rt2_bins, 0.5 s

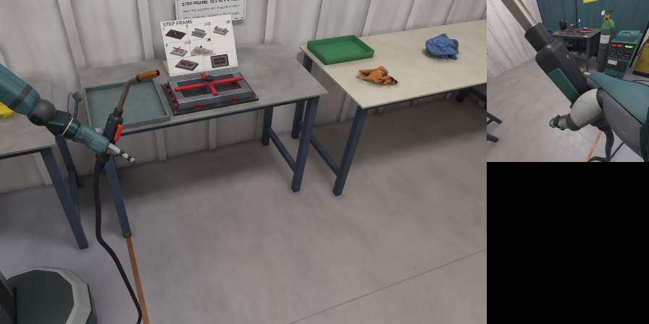R 563 -176 1235, 65 32 -69, 33 -94 -13, 59, tips 20 14 126, 26 141 99, 5 35 93. Base. Camera 509 -1165 2044, 33 66 -68, 91 -40 5

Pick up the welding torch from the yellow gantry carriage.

0 107 84 112 150 97 81 104 128 128 128 128 128 128 128 128 128 128 128 128
